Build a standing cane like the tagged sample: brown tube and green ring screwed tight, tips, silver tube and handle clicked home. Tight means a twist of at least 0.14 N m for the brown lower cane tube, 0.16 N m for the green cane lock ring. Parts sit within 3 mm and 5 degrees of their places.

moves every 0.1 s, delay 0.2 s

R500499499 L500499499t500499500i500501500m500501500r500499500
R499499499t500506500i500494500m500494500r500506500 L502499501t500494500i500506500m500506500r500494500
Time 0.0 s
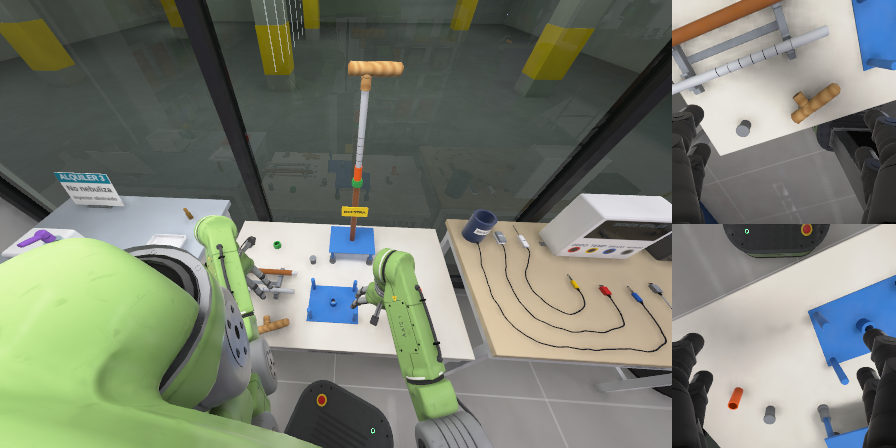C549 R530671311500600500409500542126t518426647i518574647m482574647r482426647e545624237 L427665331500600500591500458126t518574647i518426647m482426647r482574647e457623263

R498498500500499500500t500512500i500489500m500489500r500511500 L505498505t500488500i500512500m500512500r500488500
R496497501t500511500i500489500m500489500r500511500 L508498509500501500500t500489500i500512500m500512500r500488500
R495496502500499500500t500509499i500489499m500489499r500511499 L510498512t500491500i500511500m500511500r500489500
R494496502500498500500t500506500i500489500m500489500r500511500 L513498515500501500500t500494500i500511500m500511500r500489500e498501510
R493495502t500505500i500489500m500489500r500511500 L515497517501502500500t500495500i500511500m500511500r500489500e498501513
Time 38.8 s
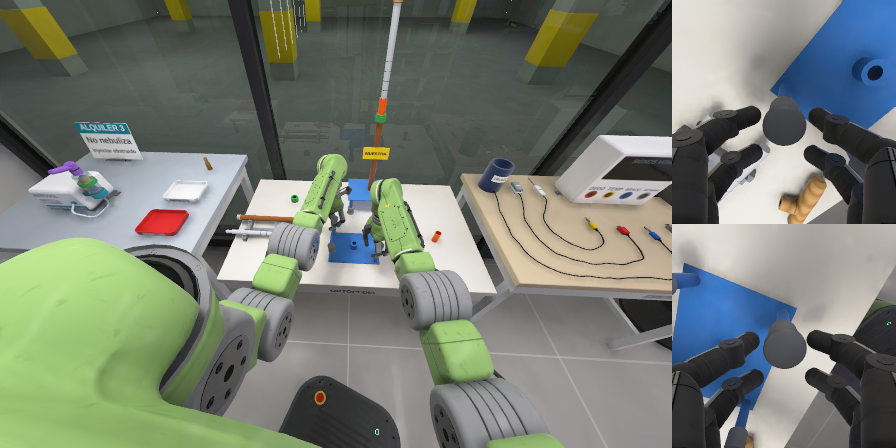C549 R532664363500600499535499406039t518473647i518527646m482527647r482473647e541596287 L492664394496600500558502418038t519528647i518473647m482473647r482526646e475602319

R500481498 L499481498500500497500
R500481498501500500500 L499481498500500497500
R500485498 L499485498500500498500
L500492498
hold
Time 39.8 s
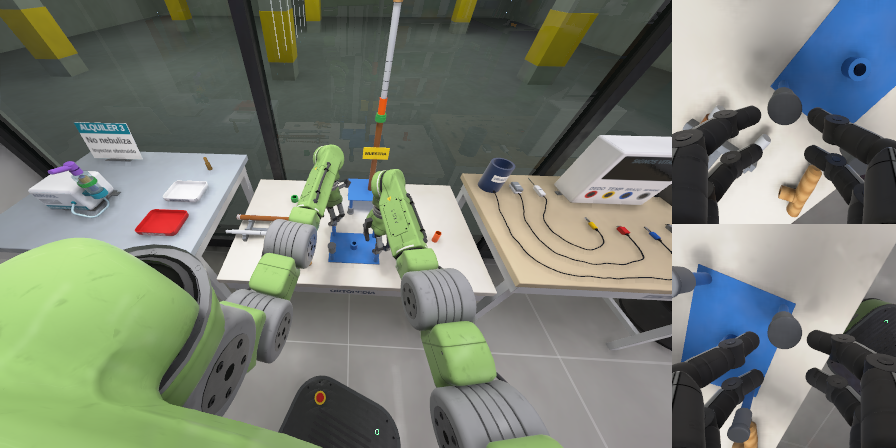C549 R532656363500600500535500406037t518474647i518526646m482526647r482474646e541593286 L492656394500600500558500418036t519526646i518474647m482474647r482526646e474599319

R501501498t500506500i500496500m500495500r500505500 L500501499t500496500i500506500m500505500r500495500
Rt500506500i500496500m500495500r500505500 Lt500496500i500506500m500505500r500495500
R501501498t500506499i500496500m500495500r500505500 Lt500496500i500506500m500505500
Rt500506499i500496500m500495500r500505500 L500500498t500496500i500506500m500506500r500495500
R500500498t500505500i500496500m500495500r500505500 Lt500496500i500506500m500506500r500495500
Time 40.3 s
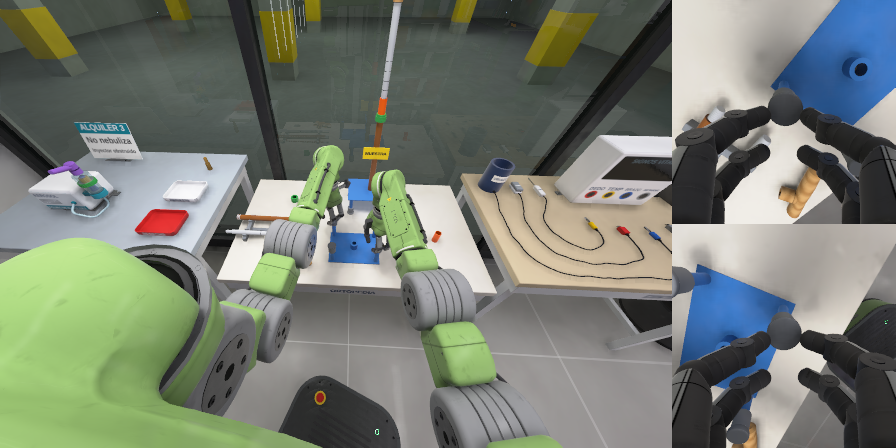C549 R532657363500600500535500406019t518484647i518520646m482518647r482482647e541593286 L492657394500600500558500418019t519519646i518484647m482482647r482518646e473599319

R500500499t500504500i500496500m500495500r500505500 L500501498t500496500i500506500m500506500r500495500
R500501499t500504500i500496500m500495500r500505500 L501501499t500496500i500501499m500506499r500495500
R500503498t500505500i500496500m500495500r500505500 L501503498t500496500m500506500r500495500
R500505498i500496500m500495500r500505500 L501505498t500496500i500500499m500505500r500495500
R500509498t500504500i500496500m500495500r500505500 L501508498t500496500m500505500r500495500
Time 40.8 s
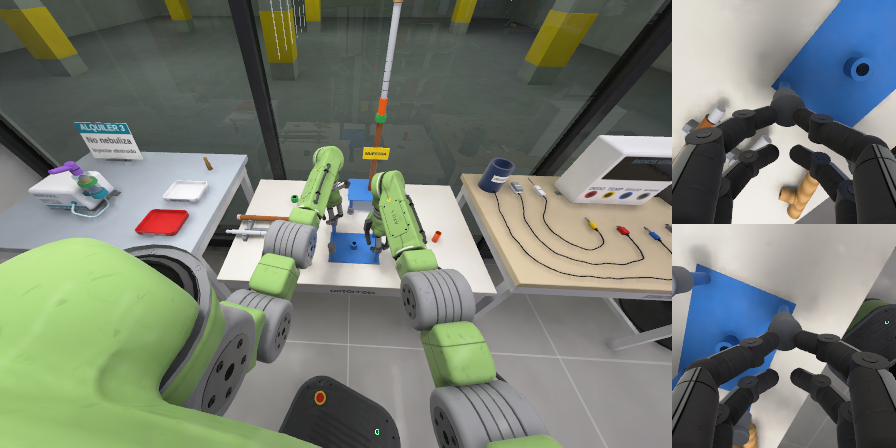C549 R532657364500600500535500406008t518491646i518515646m482512647r482488647e541594286 L492658394500600500558500419011t519513646i518486647m482490646r482512647e474599319

R500512497t500503500i500496500m500495500r500505500 L500512498t500496500i500500501m500505500r500495500
R500515497i500496501m500495500r500505500 L499515497t500497501m500503500r500495500
R500514499i500496501 L499518497t500497501
R500517498 L499517497t500497501i500501499
R500520498i500496500 L499520497t500501500i500505498m500504498r500496498
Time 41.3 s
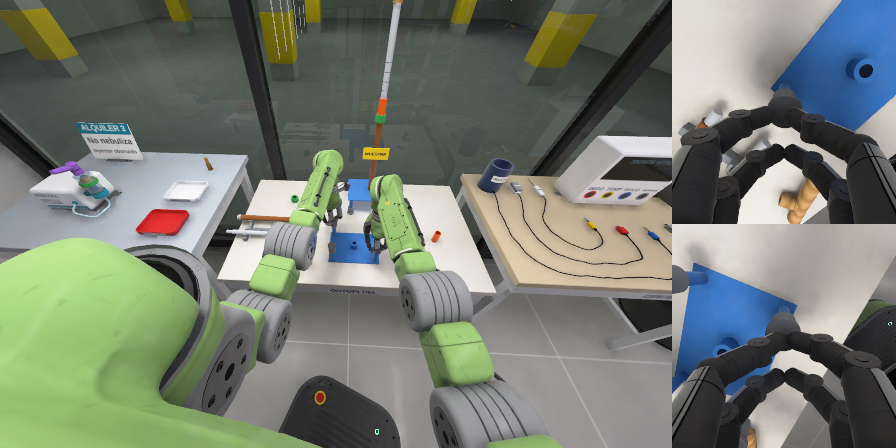C549 R532661365501600501535501406000t518495646i518510646m482507648r482493648e540596288 L492660396501600502558501418007t518506646i518483648m482494648r482507648e473601321

Ri500496500 L499520498t500499499i500511496m500509496r500491496
Ri500498500m500495498r500505498 L498519499t500497498i500517494m500514493r500486493
Rt500504499i500493498m500490496r500510496 Lt500495498i500518494m500516492r500485492
R500513499t500507497i500488495m500485493r500514493 Lr500485493
Rt500507496i500486494m500484492r500516492 Lm500515493r500486493
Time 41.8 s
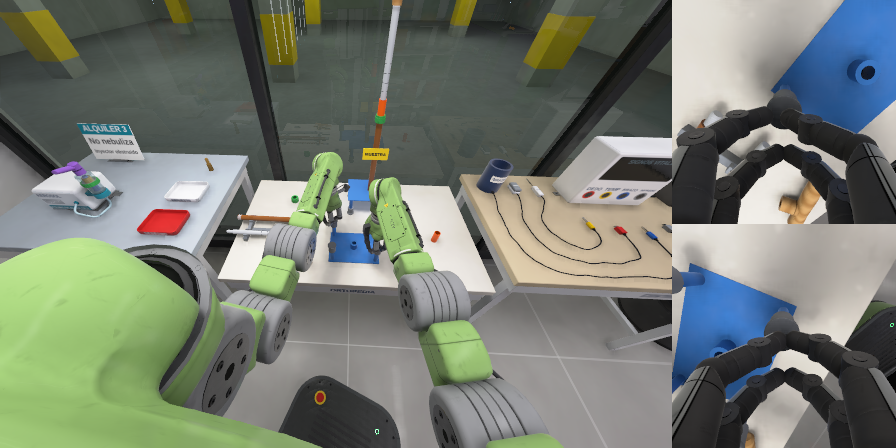C549 R532662365501600502535501406000t518496646i518510646m482506648r482494648e540596289 L492662397501600503558502419001t518502642i518485645m482495647r482506647e473602321

Ri500486495 L501518495
L501521494
Li500512497
Rt500506498 Lt500500501
L501515495
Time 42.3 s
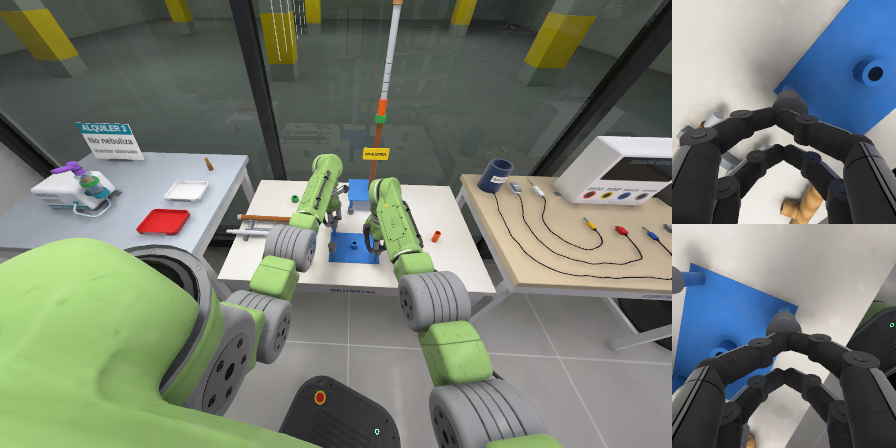C549 R532662365501600502535501406000t518497645i518508645m482505647r482495647e541597288 L492663397501600503558502419000t518500642i518487644m482495647r482506647e473603321

hold
R500510498i500488496r500515493 L501513495i500512497m500514493
R501500498t500498500i500496499m500495496r500505496 L501504495t500508503i500504500m500504497r500496497
R503488498t500483502i500511501m500512499r500488499 L502491495t500523505i500490502m500486500r500514500
R509476496499501501500t500474502i500522502m500524500r500476500 L503477494498503502500t500532504i500480502m500473500r500527500
R518468492500503501500t500477501i500522501m500524500r500476500 L503465492500507503500t500529503i500479502m500473501r500527501
R534480484500507500500t500486500 L502470481503518507500t500515500m500481500
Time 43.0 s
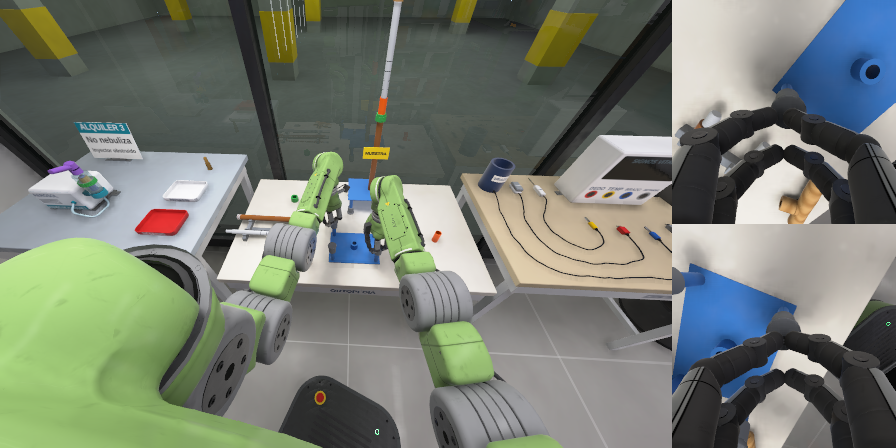C549 R534656362500600500534500406027t519478647i518520647m482519647r482481647e541594285 L492657393499600501556501417033t518525647i518476646m482479647r482521647e473600317

R547496480500510500500i500507500m500508500r500492500 L501483471505530511500
R554511479500511500500 L502494463505542516500
R554517481500511500500 L502496460505548519500
R550521481499510500500 L502498460503551522500
R545522483499509500500 L502499461502551523500
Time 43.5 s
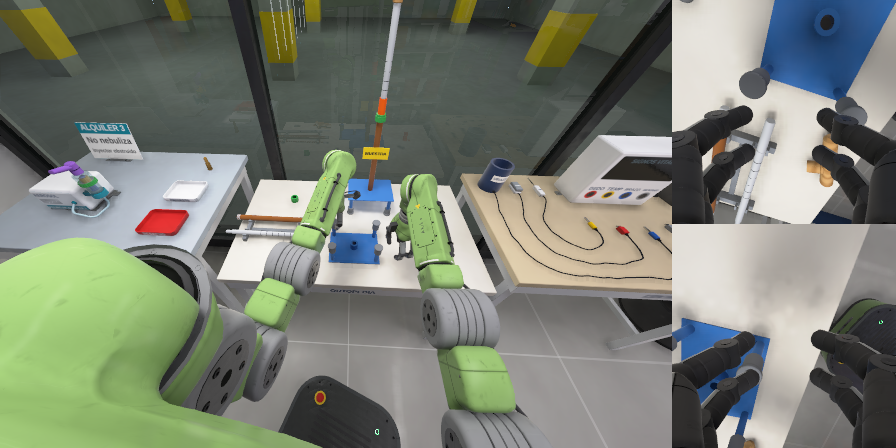C549 R558658354500600500517500402046t519469647i518531647m482531647r482469647e551599278 L492650379480597517494516401052t518534646i518466647m482466647r482534647e475607302

R534518487500507499500 L502501464500551525500
R523513491500505499500 L502503466498550528500
R511506495 L502504470496548530500
L502505472495546531500
L502507475494545533500
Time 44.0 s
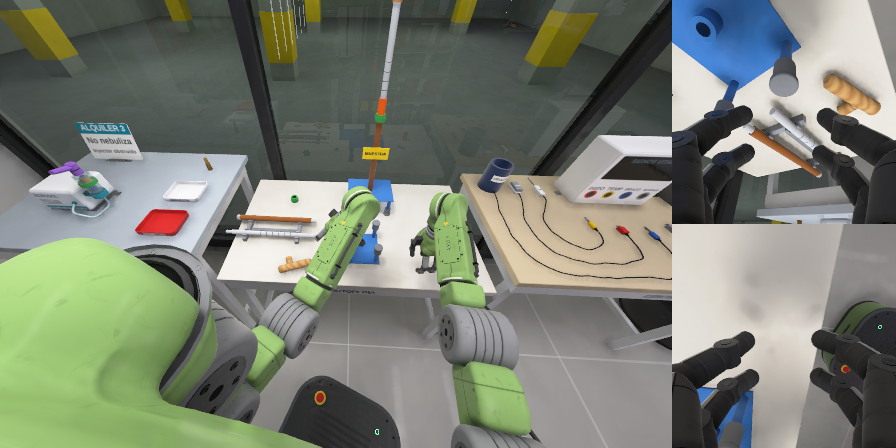C549 R571665350500600500508500400046t519469647i518531647m482531647r482469647e558605274 L493651363463583541417490445052t518534646i518466647m482466647r482534647e473622280

R499500499 L502508477493543535500
L503509480492541537500
L504510482491540539500
L504512485491537540500
L503513487490535542500
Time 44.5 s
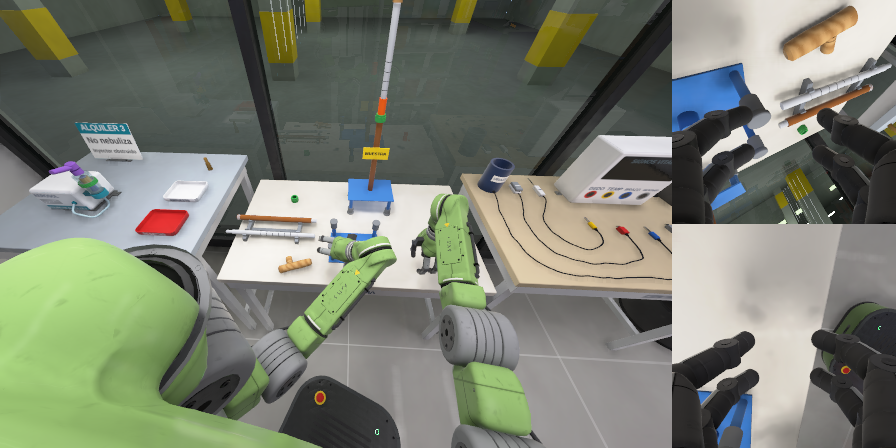C549 R571665350500600500508500400046t519469647i518531647m482531647r482469647e558605274 L494654353454563563428433514052t518534646i518466647m482466647r482534647e466630266

L503515489490533544500
L504516491490531546500
L504517494490528547500
L505518497490525549500
L505520499490522551500
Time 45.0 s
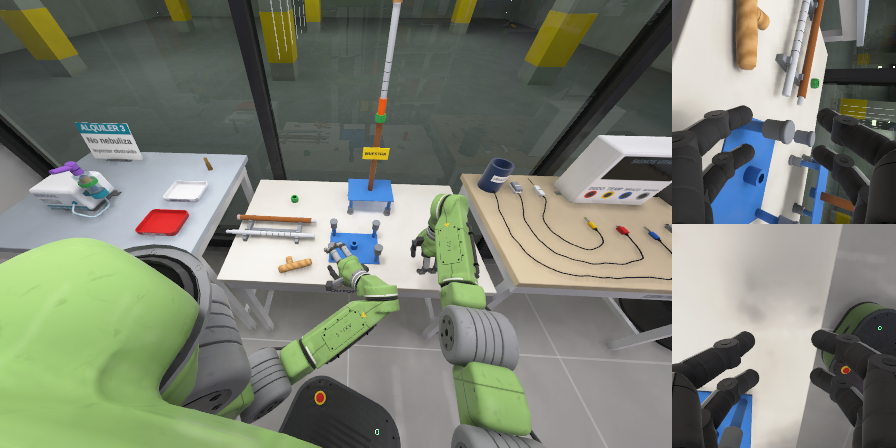C549 R571665350500600500508500400046t519469647i518531647m482531647r482469647e558605274 L496661350453540578504412547052t518534646i518466647m482466647r482534647e460634260

L505521501491519551500
L505522503491515551500
L505521505492511548500
L504519505493508541500
L503516504495506534500
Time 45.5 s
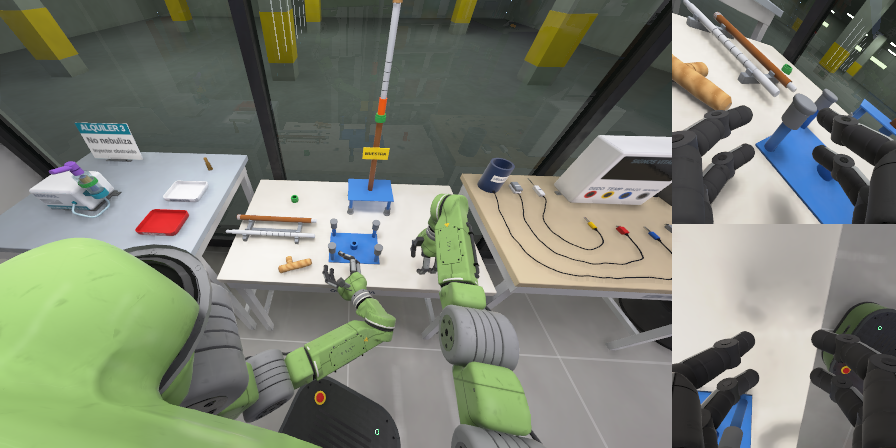C549 R571665350500600500508500400046t519469647i518531647m482531647r482469647e558605274 L499671352455512588580463546052t518534646i518466647m482466647r482534647e464636262

L502511503496505524500
L501507502498503515500
L500503501499502507500
hold
hold
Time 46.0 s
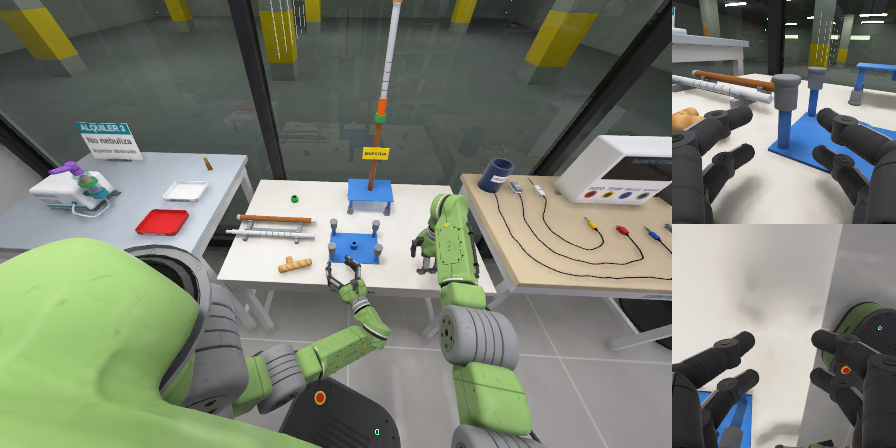C549 R571665350500600500508500400046t519469647i518531647m482531647r482469647e558605274 L500676353459500591591500541052t518534646i518466647m482466647r482534647e468638264

hold
hold
hold
R499499500
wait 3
L496499508500499500500t500495500i500505500m500505500r500495500
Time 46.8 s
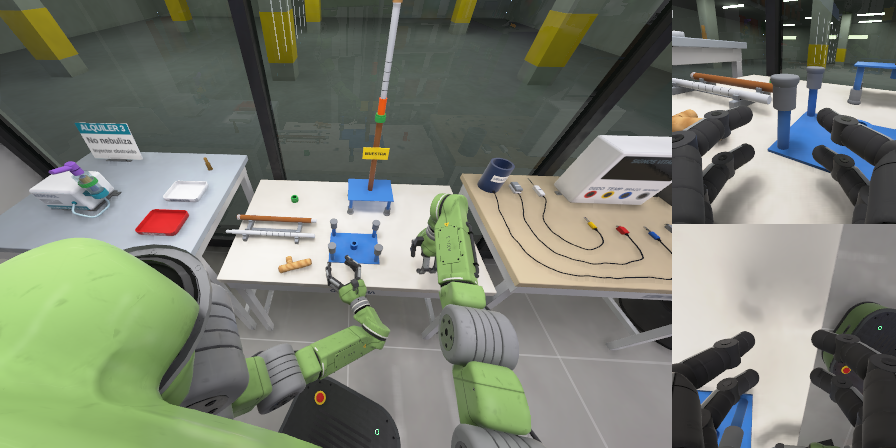C549 R571665350500600500508500400046t519469647i518531647m482531647r482469647e558605274 L500676353459500591591500541052t518534646i518466647m482466647r482534647e467638264

L492499516
L490499522500499500500t500499500i500501500m500501500r500499500
L490499522t500496500i500507499m500506499r500493499
L491499519t500499500i500501500m500501500r500498500
L493500513t500496500i500506499m500506499r500494499
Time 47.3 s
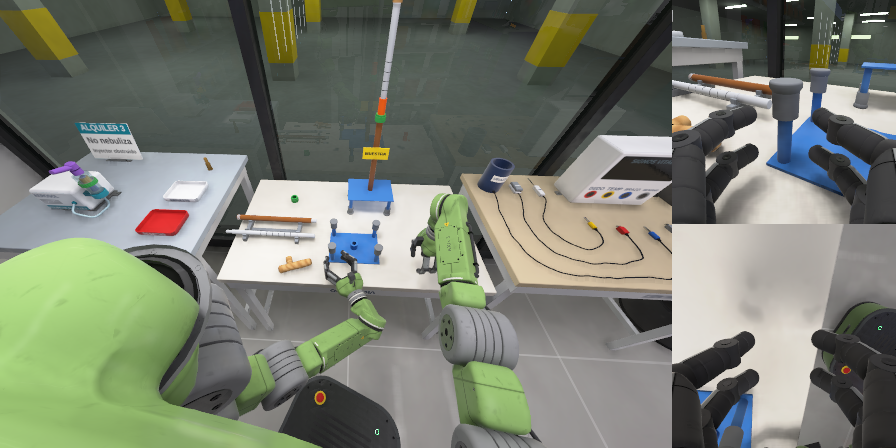C549 R571665350500600500508500400046t519469647i518531647m482531647r482469647e558605274 L496676363458500591591500542042t518530646i518471647m482471646r482529647e469637266

L496499506t500501500i500499500m500499500r500501500
L499499502t500501500
Lt500501500
hold
Lt500497500i500503500m500502500r500497500
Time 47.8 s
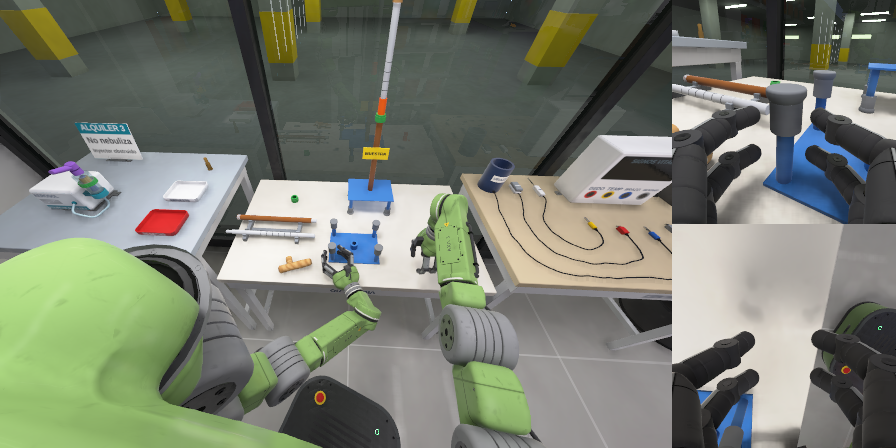C549 R571665350500600500508500400046t519469647i518531647m482531647r482469647e558605274 L495676366458500591591500542041t518529646i518472647m482471646r482528647e469637267

Lt500495500i500505500m500504500r500495500
hold
Lt500495500i500505500m500504500r500495500
Lt500495500i500505500m500504500r500495500
Lt500495500i500505500m500504500r500495500
Lt500495500i500505500m500504500r500495500
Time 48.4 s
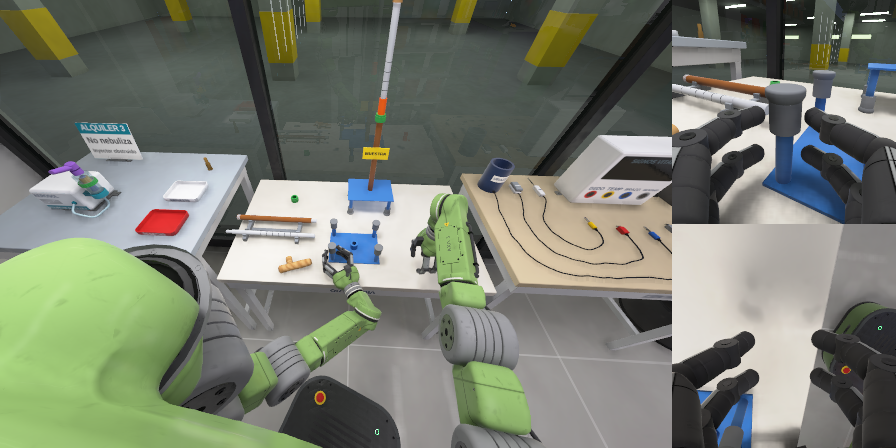C549 R571665350500600500508500400046t519469647i518531647m482531647r482469647e558605274 L495676366458500591591500542027t518521646i518479647m482477646r482521647e469637267

Lt500498500i500505500m500504500r500495500
Lt500501500i500501500m500504501r500495500
Lm500504501r500495500
Li500500499m500504500r500495500
Lm500506500r500500499
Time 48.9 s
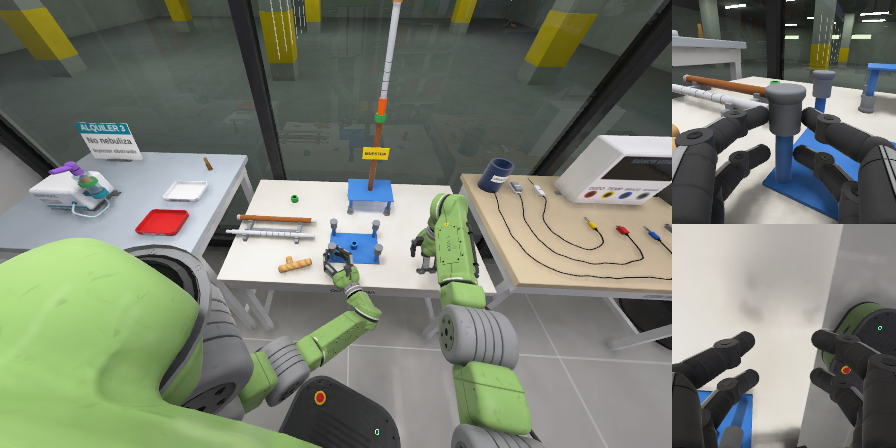C549 R571665350500600500508500400046t519469647i518531647m482531647r482469647e558605274 L495676366458500591591500542025t518521647i518480647m482482647r482516647e469637267

Lm500506500
Lm500505500r500501500
Lt500492498i500511497m500510496r500489497
Lt500477490i500532485m500531482r500468484
Lt500464479i500547468m500546464r500453465
Lt500462475i500550461m500549457r500450458
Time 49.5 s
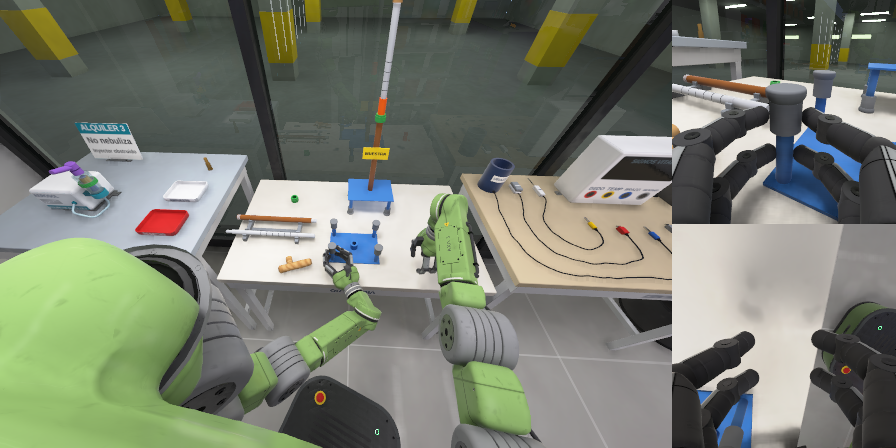C549 R571665350500600500508500400046t519469647i518531647m482531647r482469647e558605274 L495676366458500591591500542022t518520647i518482646m482487647r482515646e469637267

L500498499t500463476r500451459
L500490499t500464477r500452460
L500481499501501498500
L501477498504503491500i500549463
L502478497507505483500i500546466m500549459r500453461
L504481497509507477500i500543468
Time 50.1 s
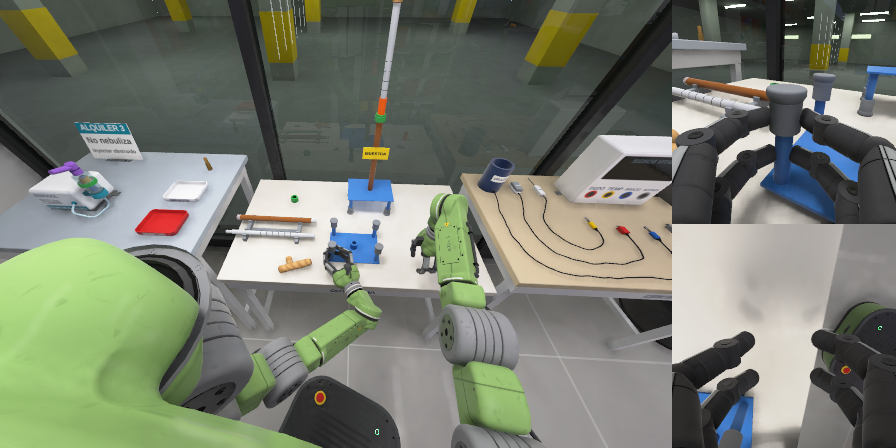C549 R571665350500600500508500400046t519469647i518531647m482531647r482469647e558605274 L495671365459501591591496541015t518518645i518487644m482487646r482511645e466636264

L505485496511508473500
L506488495511508471500
L508490495510509470500
L509492494509509470500
L511493493508508470500
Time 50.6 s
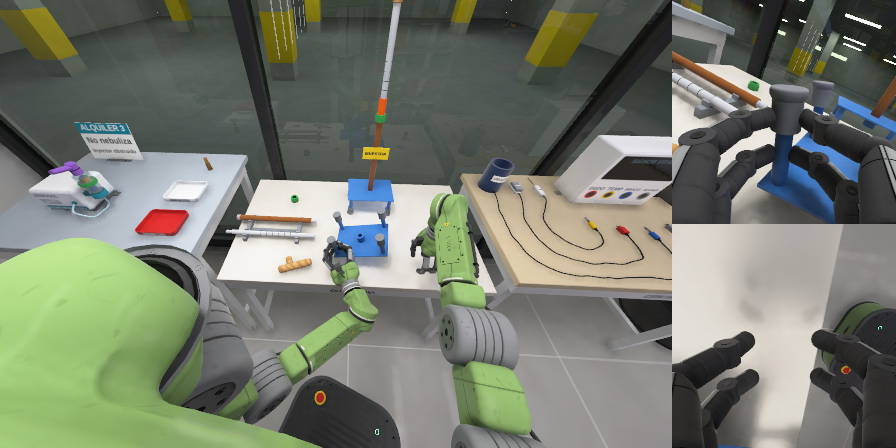C549 R571665350500600500508500400046t519469647i518531647m482531647r482469647e558605274 L498665364471502596586455526015t518518645i518487644m482487646r482511645e458636258

L512492493507508470500
L514491493506509470500
L515492491505509470500
L516492491504508470500
L516493491503508469500
